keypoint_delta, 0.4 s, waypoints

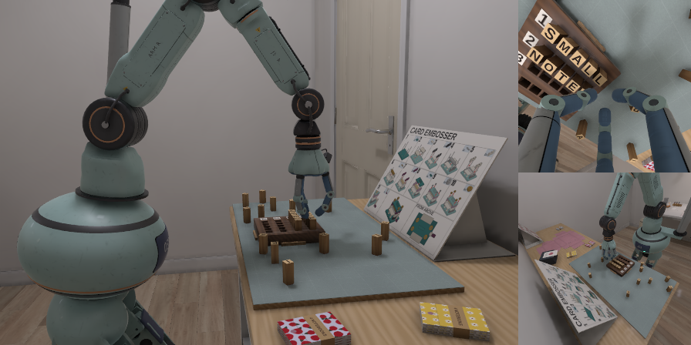R 113 271 957, 1 100 -1, 38 -1 -92, 24, tips 0 -20 147, 17 10 146, -17 10 147. Base. Camera 364, -1 18 98, 100 3 0

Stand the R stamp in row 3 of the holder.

R527510429484498500507500503t500500500i501500500m501500500 B500500500
